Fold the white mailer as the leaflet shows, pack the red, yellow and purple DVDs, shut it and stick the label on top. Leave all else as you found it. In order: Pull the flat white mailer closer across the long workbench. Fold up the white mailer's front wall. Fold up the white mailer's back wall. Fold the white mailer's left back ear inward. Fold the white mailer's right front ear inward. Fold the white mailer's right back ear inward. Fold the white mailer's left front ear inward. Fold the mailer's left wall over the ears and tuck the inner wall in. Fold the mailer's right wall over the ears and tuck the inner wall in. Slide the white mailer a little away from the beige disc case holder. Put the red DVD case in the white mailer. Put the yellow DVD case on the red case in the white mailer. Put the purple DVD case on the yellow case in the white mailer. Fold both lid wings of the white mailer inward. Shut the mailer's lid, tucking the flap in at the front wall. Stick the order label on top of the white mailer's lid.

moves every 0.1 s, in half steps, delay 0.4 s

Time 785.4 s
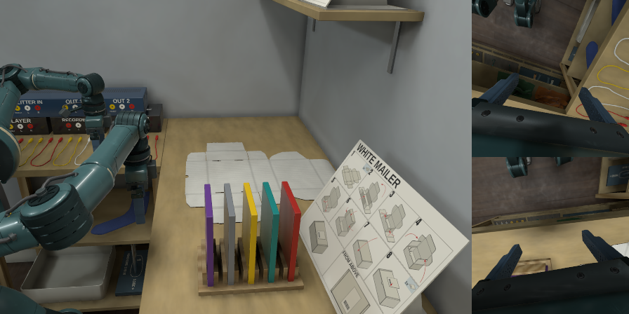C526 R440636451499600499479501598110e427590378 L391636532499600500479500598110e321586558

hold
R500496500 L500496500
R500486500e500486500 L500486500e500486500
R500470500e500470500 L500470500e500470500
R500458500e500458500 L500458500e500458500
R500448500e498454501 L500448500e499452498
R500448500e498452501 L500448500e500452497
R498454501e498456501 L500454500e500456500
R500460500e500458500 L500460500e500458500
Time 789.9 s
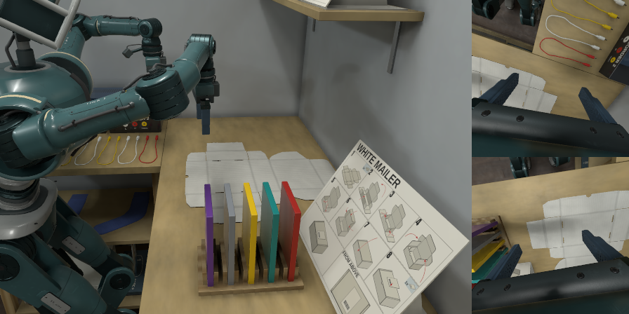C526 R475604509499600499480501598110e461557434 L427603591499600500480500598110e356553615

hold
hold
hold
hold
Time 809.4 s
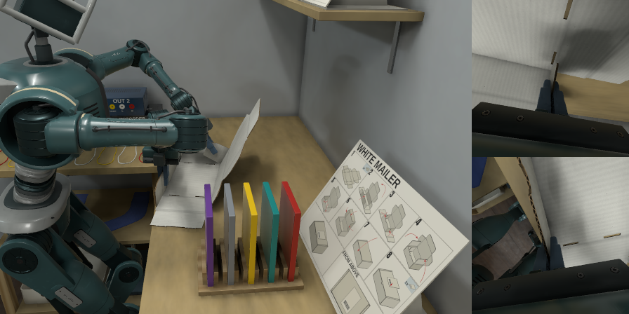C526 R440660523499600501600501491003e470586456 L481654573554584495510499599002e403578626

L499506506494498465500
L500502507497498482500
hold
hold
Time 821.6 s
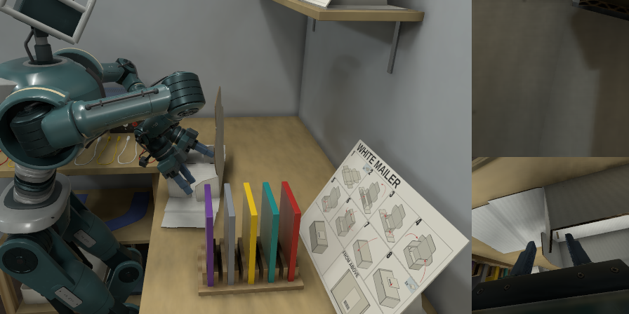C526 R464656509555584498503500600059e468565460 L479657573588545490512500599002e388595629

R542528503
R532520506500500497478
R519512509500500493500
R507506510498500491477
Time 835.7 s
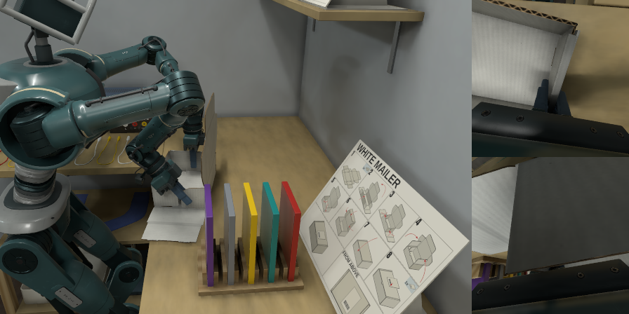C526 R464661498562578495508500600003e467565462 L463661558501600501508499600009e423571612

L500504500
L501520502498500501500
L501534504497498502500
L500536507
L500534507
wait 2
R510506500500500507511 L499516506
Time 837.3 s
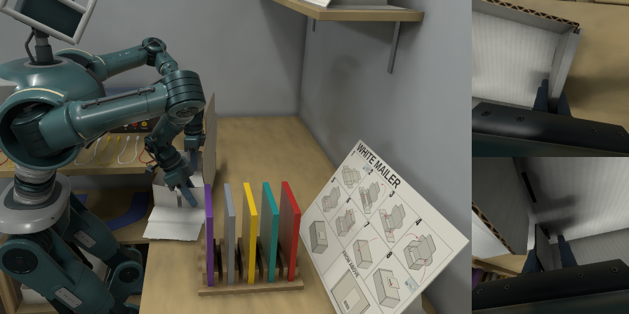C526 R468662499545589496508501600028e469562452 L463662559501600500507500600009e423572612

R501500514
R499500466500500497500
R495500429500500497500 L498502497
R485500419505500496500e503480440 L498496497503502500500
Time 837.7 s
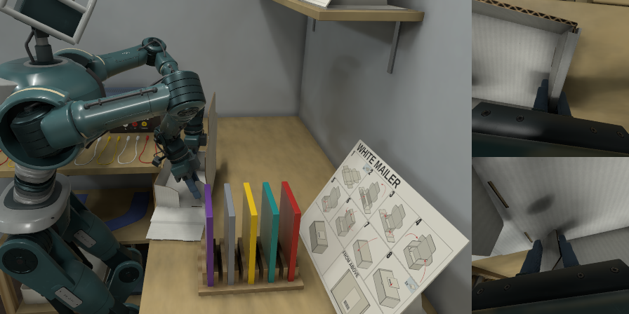C526 R470662510540591496508501600031e468564457 L463662560501600501507499600009e422572613

R477500432509500498500e501488444 L498484497508502501500
R470500460519500499500 L499460496520502500500
R471500481530500497493 L499436488532500499500e533446453
R475502493539500499500e507548408 L499420478540500497500e543434433
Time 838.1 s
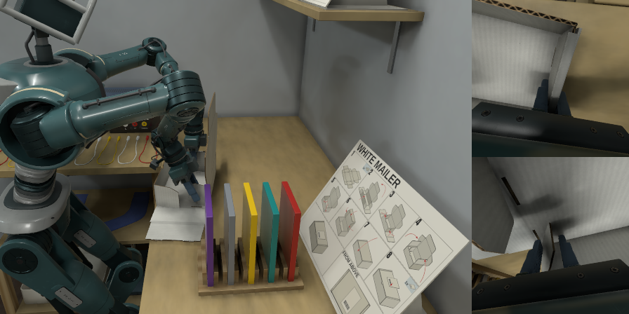C526 R469661503542591497508500600031e468563454 L463662559501600501507499600009e423572612

R484500499546498501500e499576374 L497414472545500497500e544430418
R490498497548496504500e482586354 L497414465546500498500e543436403
R492494493546494505500e459584351 L497418460548500497500
R495490486544492509500e435570349 L497424455546500498500
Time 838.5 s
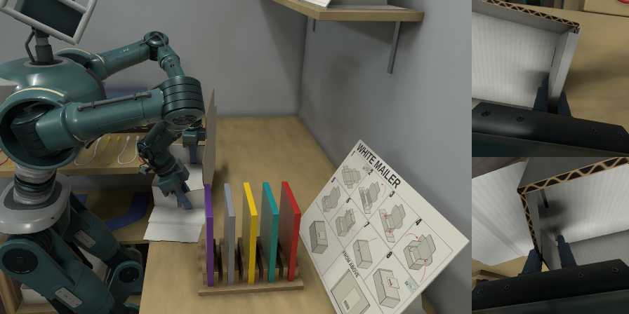C526 R464661496543590509507487599026e469563441 L463655558501599514507486599009e426566607

R495484479542488513500e415550352 L496430451546500498500
R494478465540484517500e395524359 L496440451543500498500
R490472453536482518496e390500382 L497450452538500497500
R490470450524486515500e411478417 L497472470523500501500
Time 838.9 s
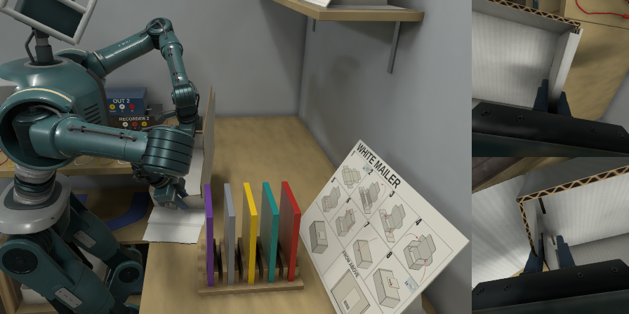C526 R461660495539582542506452588024e466579413 L462634549504588547506453588009e435553589

R492470456511488512500e437462449 L500490490e504500475
R493474460503490510500e453458470
R495476459500490510500e455464473 L500504507500500500500
R495478456489492508500e459478478 L501524524486500501500
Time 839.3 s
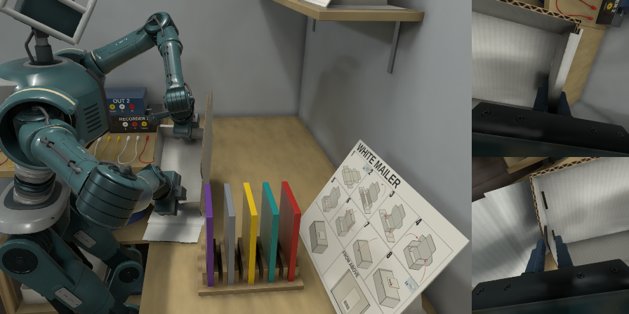C526 R459655487523571566505431572020e446585385 L461622539505572569505431572009e440546567

R495482456474494509495e471492484 L503552548470500503500
R493486458464496509500e484498492 L505574561458500504500
R493488458462496509500e497498500 L506578558454500505500
R496492451468498507500e490502493 L504582549454500505500
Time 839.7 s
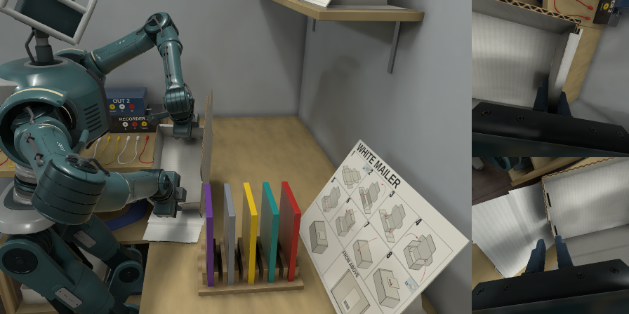C526 R458649478514571569506430571020e434577376 L461622539505573569505431572009e440546564

R496494444475498506500e474512489 L502586543455500503500
R495494436482498506500e452520476 L502590533455500503500
R494494432488498504500 L502592526455500503500
R495512436498498504500 L503576518461500501500
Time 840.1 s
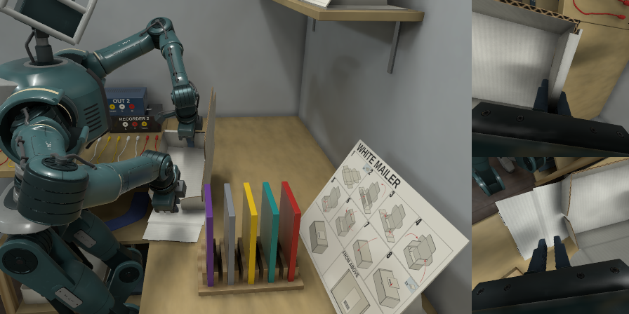C526 R457646469508586551506449586015e430576374 L462637551503590543507457590009e436552587

R496542448508500501497 L501560512471498501500
R497574472511500502500 L502536506483498500500
R500592497510500500500 L501514502493500500500
R504572529507498500500
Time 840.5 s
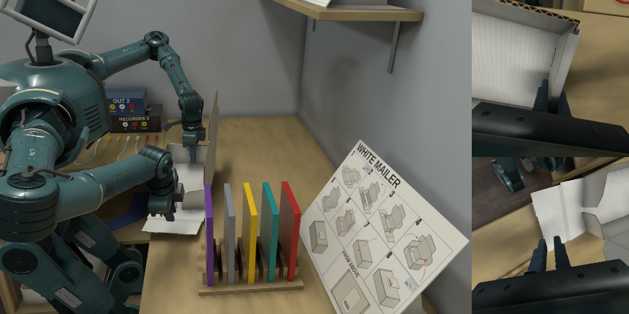C526 R456645458504591541507459591015e420580369 L463654557501599515508485599009e427566607

R506534555506500498500e568498522 Le503502500
R504506549
R501500524
hold
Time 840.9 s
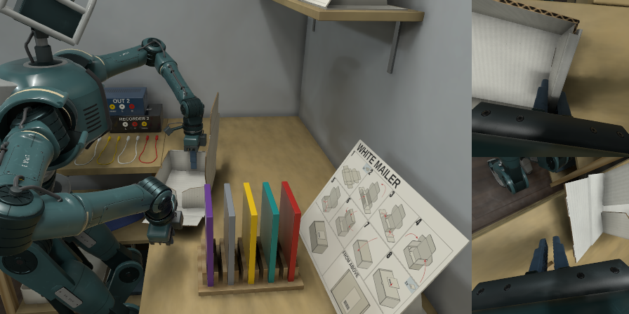C526 R455658452503588547507453588012e414584367 L463662559500600500507500600009e422573613

hold
hold
hold
hold
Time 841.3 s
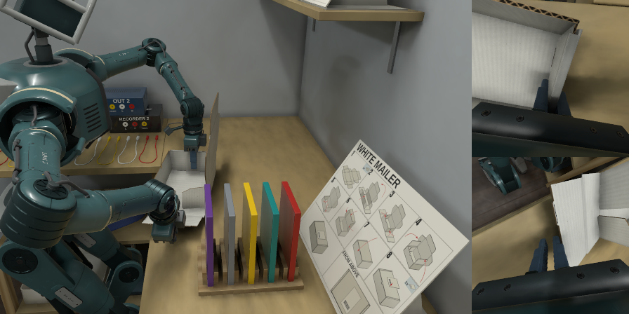C526 R456662460504587549506450587012e424584371 L463662559500600500507500600009e422573613

R499498498
hold
R502500499
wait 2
R497470480498500501504
R494438465494502502519
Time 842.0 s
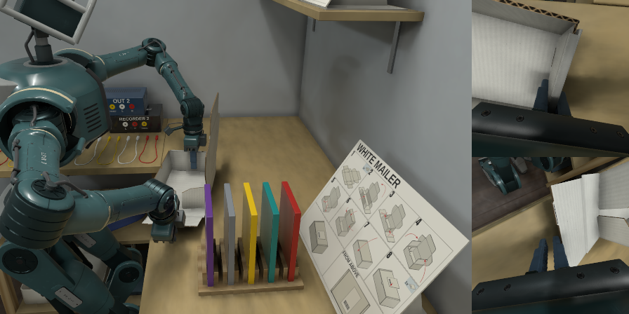C526 R456662459504587549506450587012e424584371 L463662559500600500507500600009e422573613

R492422486488510507500
R494428522481522514523
R497448550477538519500
R501470562479552523514
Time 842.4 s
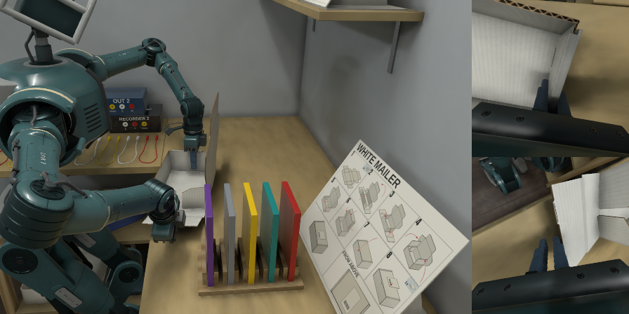C526 R456660458504587549507451587013e421583370 L463662559500600500507500600009e422573613

R504488562485562524500e608468562
R504496556491568524508e590470565
R504500549494572522500 Le505496494
R503502548495572521509
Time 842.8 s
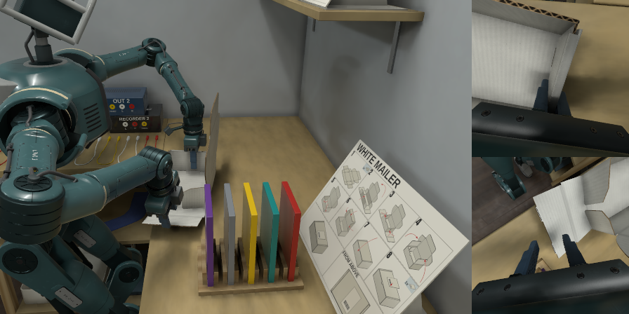C526 R455647458503592540519461590044e425580371 L463662559500600500507500600009e422573613

R505502546497572520500
R505506546497572520513
R505518546497572520500
R506532545498570517500
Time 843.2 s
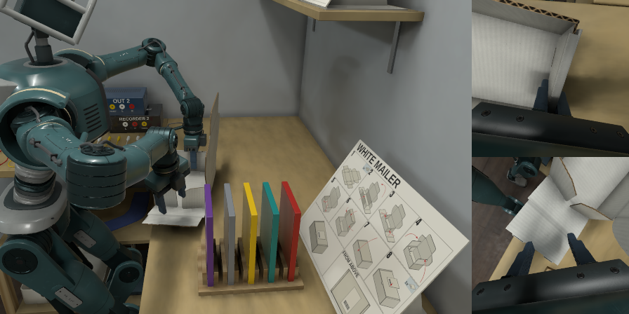C526 R455644471502596527567479571061e445574384 L463662559500600500507500600009e422572613

R506550548497562512500e546520565
R505560551496550511500e546524578
R504556556493530508500
R506544558491514504500
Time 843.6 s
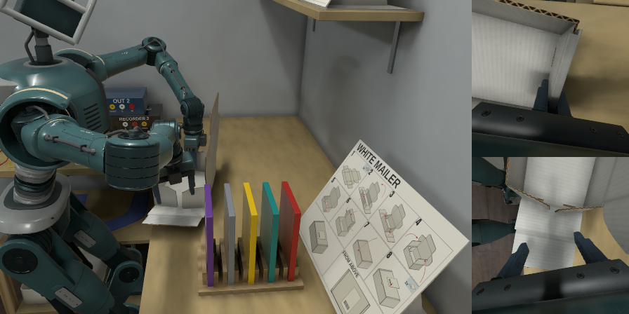C526 R456646481501597523595492529083e456574396 L463662559500600500507500600009e423572612

R505530561488504501500
R505518564488500501503
R504510569490500500500
R504504566492500499500
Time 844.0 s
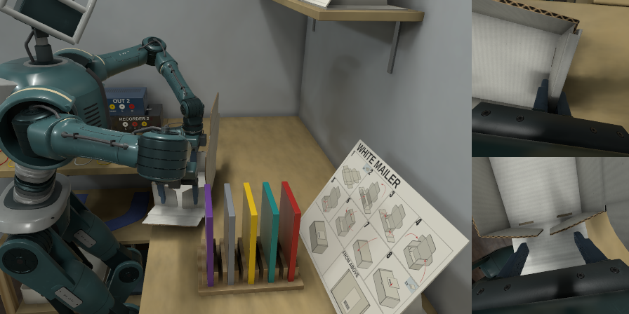C526 R457656490501598519600500496083e465579411 L463662559500600500507500600009e423572612

R504500542494500499500
R502494513498500501490
R500462493503500500500
R497426482504498499490
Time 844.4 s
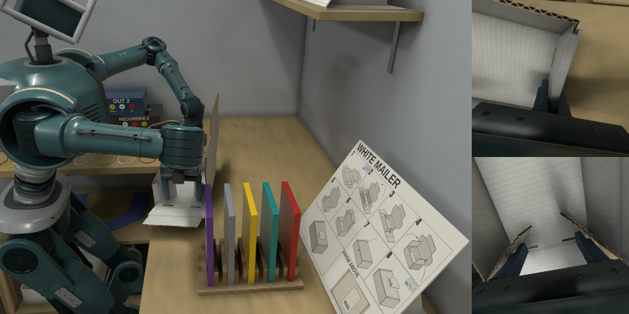C526 R458662504500600509600500492086e471582430 L463662559501600501507499600009e423572612

R490414473506484498486e490446450
R484426465508472497480
R483446460506462495500
R487464460505456494490
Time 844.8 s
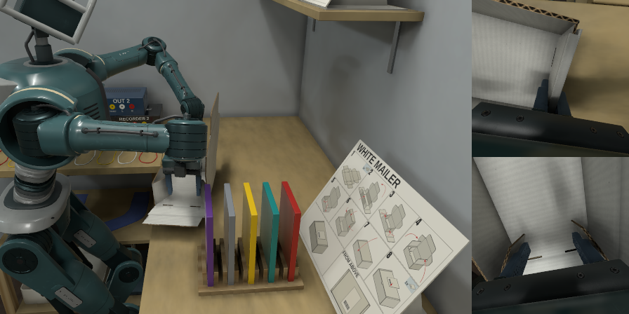C526 R458661510500600507600500492077e471581435 L463662559500600500507500600009e423572612

R492480459505454494500
R496488458505454494495
R497494460504454492500
R499496461506454491495
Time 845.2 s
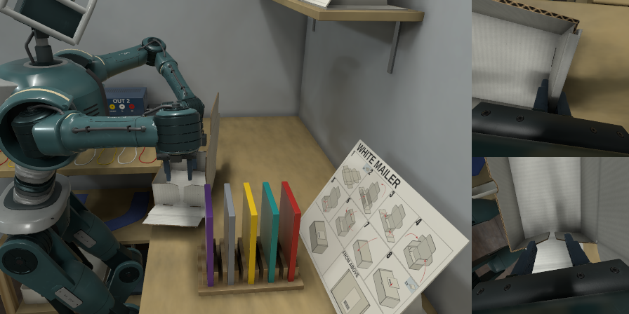C526 R456645504501599512600498505052e469572424 L463662559500600500507500600009e422572612

R499498461506454491500e472498446
R497498460506454491496
R496498458504454489500
R497498455504456489495
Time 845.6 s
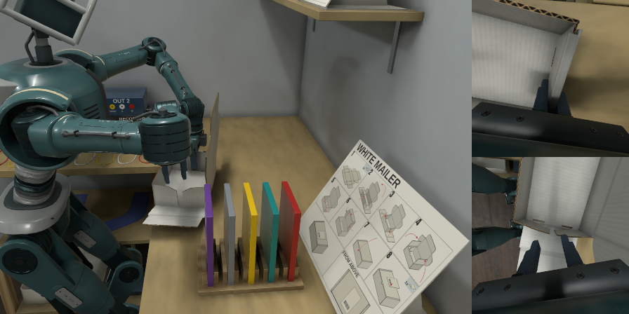C526 R454640494501599517591491541039e465571412 L463662559501600500507499600009e423572612

R497498450504456489500
R497500442506456488495
R498504430508456487500
R498510417509456486495
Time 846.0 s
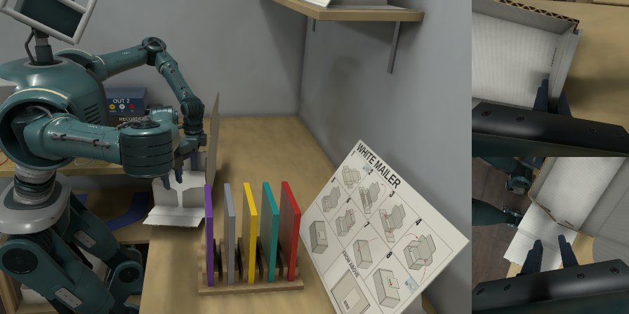C526 R454640486502597522572483568030e458572400 L463662559501600500507500600009e423572612

R503516403512456486500
R505526399514458485500
R507546415518464484500
R505568439519472486500
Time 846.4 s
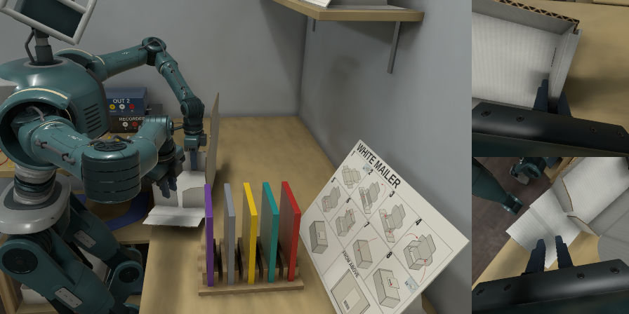C526 R453639476502596527549475584020e445575384 L463662559501600500507500600009e423572612

R506588471514482489500
R506594498510490493497
R505564534508496497500
R506526555
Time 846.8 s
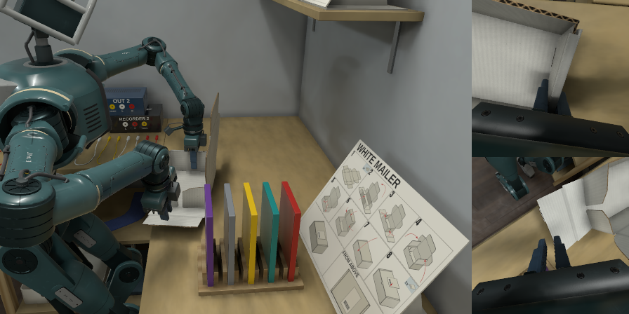C526 R453643457503593538519462591015e416582368 L463662559501600501507499600009e423572612

R503502545503500500500
hold
hold
hold
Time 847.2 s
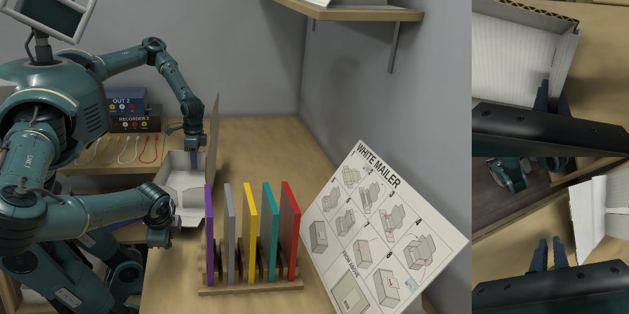C526 R454661452503588548507452587012e416584368 L463662559501600500507499600009e423572612

hold
hold
R503466510504500499511
R502434523507500500525
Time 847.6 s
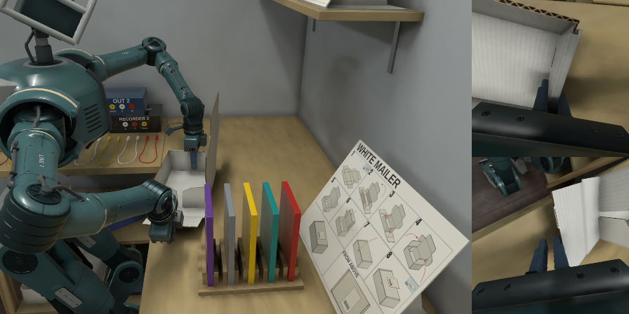C526 R455662459503587550507450586012e422585370 L463662559501600500507500600009e423572612

R503432535512500499500
R503452540513500498527e514490502
R503468545516500498500
R503480545519500499522
R504498542522500499500
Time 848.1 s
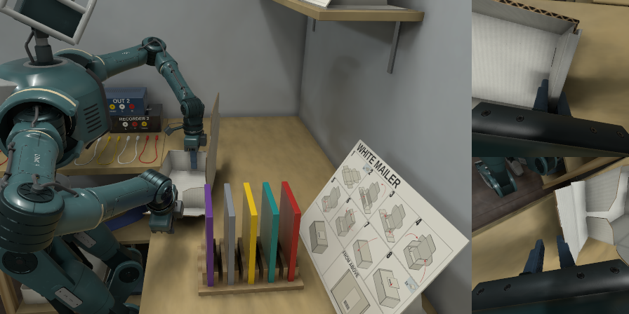C526 R455654462504585553507447585028e421584369 L463662559501600501507499600009e423572612

R504512539526500498518
R505526541529500499500
R505534546528500497504
R504534552523500498500e551518529
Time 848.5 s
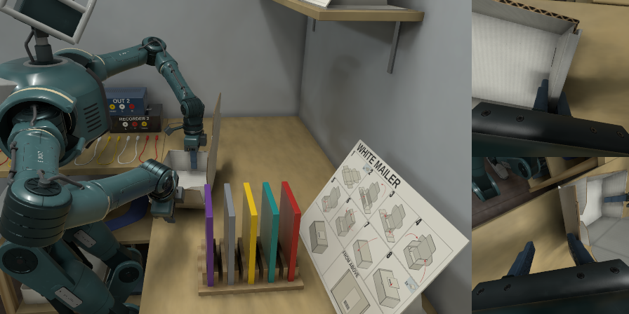C526 R456648470505579561506439579060e424583371 L463662559501600500507500600009e423572612

R503524555513498498491
R504494552497498500500e552508534
R505468546484500502500e543502528
R506470528484502502500
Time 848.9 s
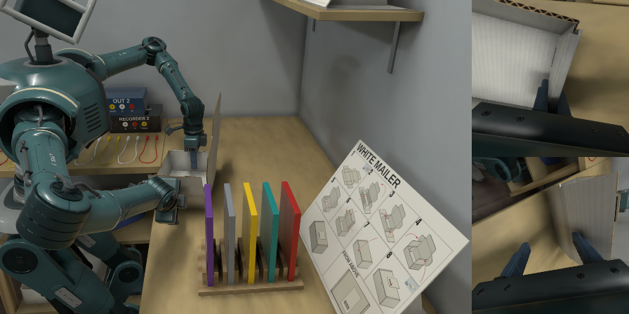C526 R456653480506564577505423564077e429586373 L463662559501600501507499600009e423572612

R506486511
hold
hold
R503498530486500501500
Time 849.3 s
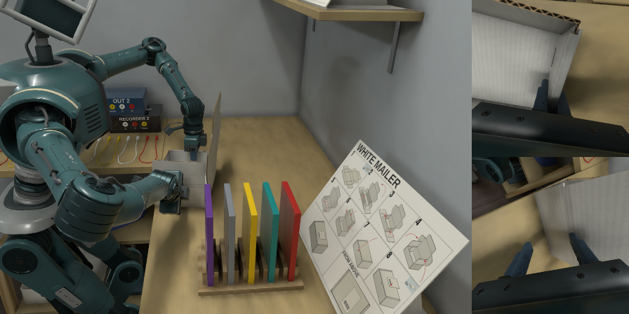C526 R457651490505566575504425566067e439587380 L463662559500600500508500600009e422572612

R504498559470500503500
R506496572470502503500
R504498566477502502495
R504506542470500503500
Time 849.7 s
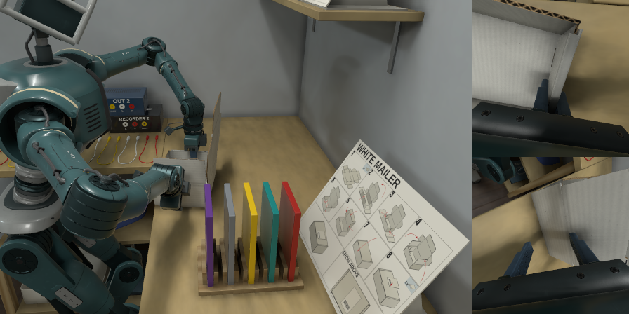C526 R457650491505568573505427568067e441587381 L463662559500600500507500600009e422572613

R501512514458500504487
R500516500452500503500e549464586
R499518496451500504492e541462592
R499520496451500504500
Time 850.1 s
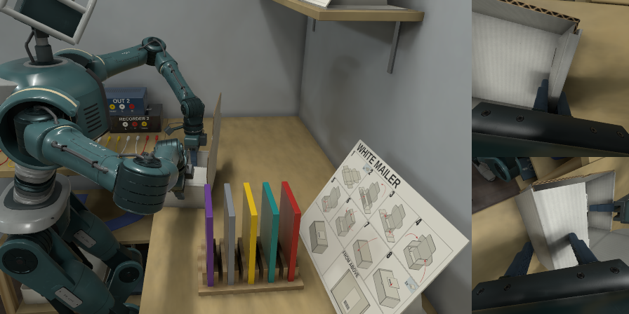C526 R458650502504580560506440580066e456587397 L463662560501600501507499600009e422572612

R498524494452502503494
R498540491460500503500
R500554490468500504490
R499556486482500503500
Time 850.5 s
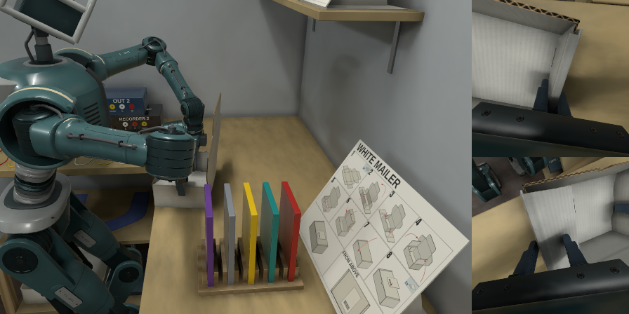C526 R458652504502596528507472596045e466580414 L463662559501600501507499600009e423572612

R499548486493500500483
R498528484
R498520477498502501490
R499514476495502504490
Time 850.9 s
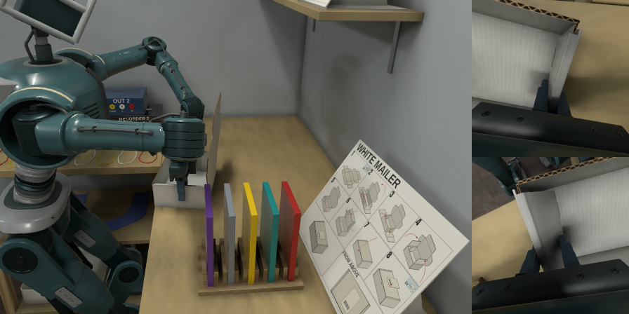C526 R458659502501600503507497600032e471579431 L463662559501600501507499600009e423572612

R499508476492502503490
R499506478493500500490
R498508487494500502492
hold
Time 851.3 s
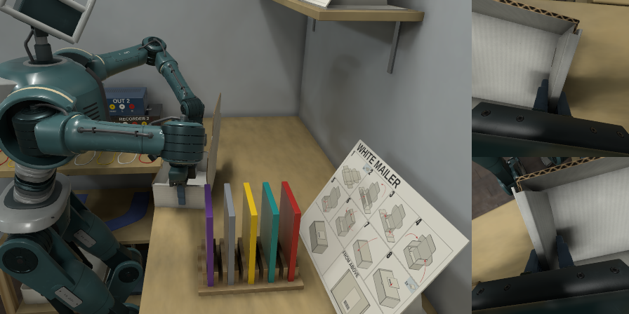C526 R458662501501600503507497600021e471581430 L463662559501600501507499600009e423572612

R498508491497502502500
hold
hold
R500518493
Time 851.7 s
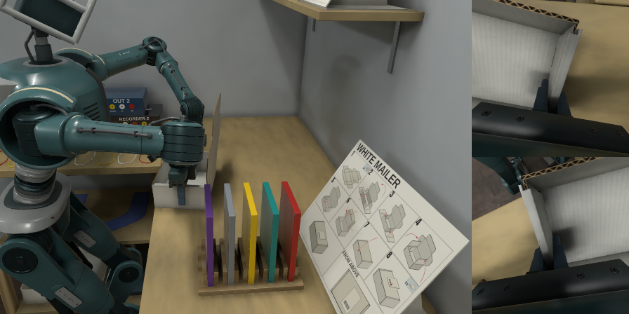C526 R458662499501600501507499600010e470580429 L463662558501600501507499600009e423572612

R500526493
R500528493
hold
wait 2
R503502500500500500500
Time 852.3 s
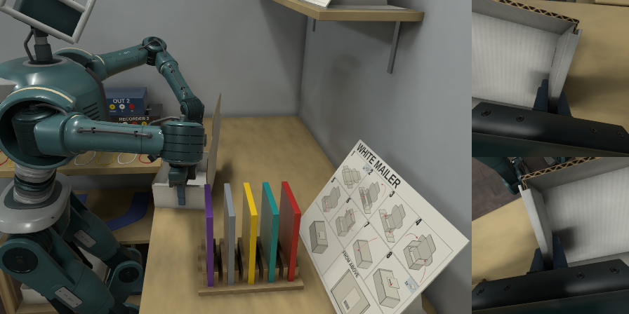C526 R458662499501600500507499600010e470580429 L463662558501600501507499600009e423572612

hold
hold
hold
hold
R500500500500500500500
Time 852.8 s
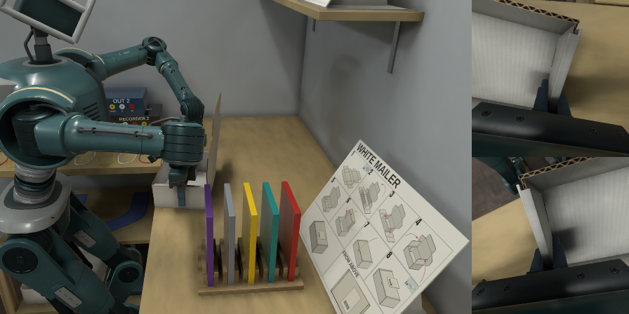C526 R458663498500600500507500600009e471581430 L463662558501600501507499600009e423572612

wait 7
R500500500500500500511 L493512500498500501505
R500498500 L486518498498498501497
R496486498501502502500 L489514498498498501495
R498468497 L499504498
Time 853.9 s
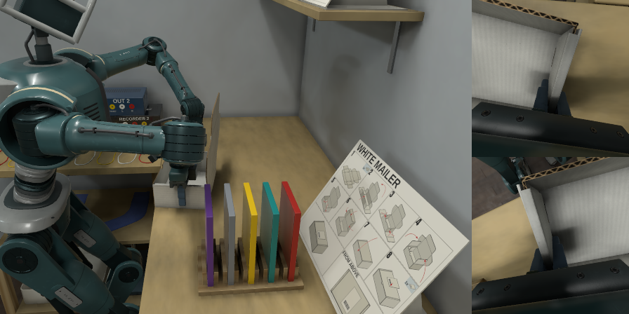C526 R458663499501600499506500600009e471581430 L463662559501600501507499600009e423572612

R511452504500498500500 L509502506500498500500
R529440516500494500500 L521502515500494500500
R545436527500490500500 L532502526500490500497
R554440530500488500500 L536502528500488500500
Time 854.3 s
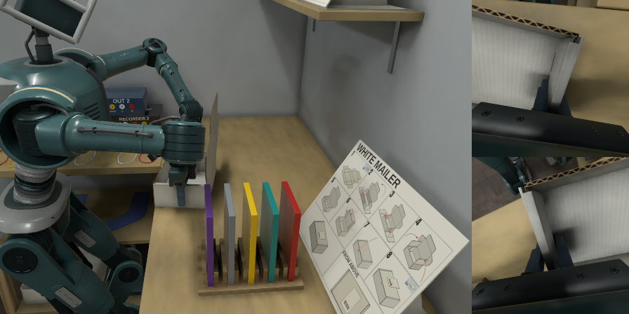C526 R458661498500600500507500600020e471580429 L461665559500600500506500600009e423573612

R563462531500488500500 L540502530500486500500
R569486533500488500500 L544502532500486500500
R572500534500486500500 L545502534500486500500
R571502535500486500500 L544502532500486500500e506504495
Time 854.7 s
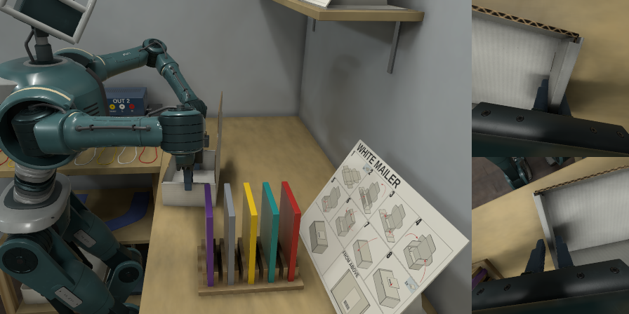C526 R464649502500600500502500600020e470574429 L466665562500600500502500600009e423573612

R567500533500486500500 L540502530500486500500e508500491
R563500531500488500500e501504539 L539502529500488500500
R553502525500490500500e501506534 L533502525500490500500
R546492518500494497510 L527502520500492500500
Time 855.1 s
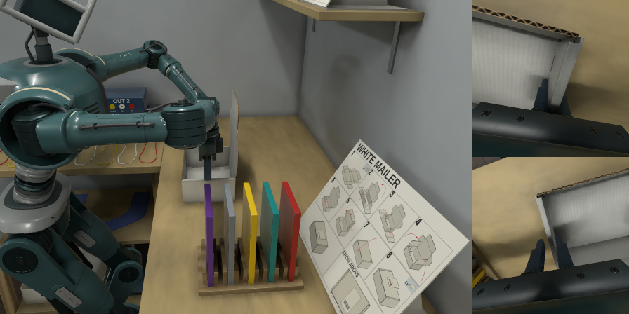C526 R479645509500600500492500600020e471574435 L474664569500600500492500600009e423575612

R527468490499506496500 L516502511
R516436458496520495500
R512420422494538492500
R511422397493550490500
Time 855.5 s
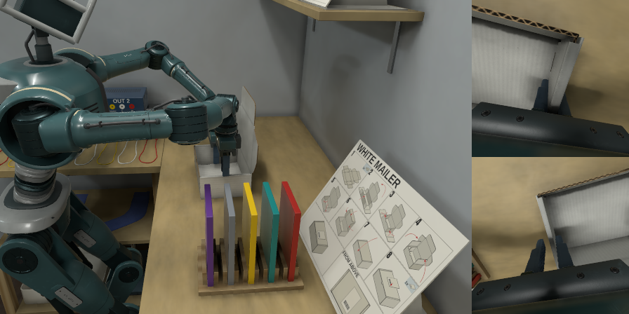C526 R491645515499600500484500599020e471575443 L482664574500600501484499599009e425575610

R514424385493556490500
R515426382493556490500
R514428385492556489500e467458422
R517432388490556490500e464460432
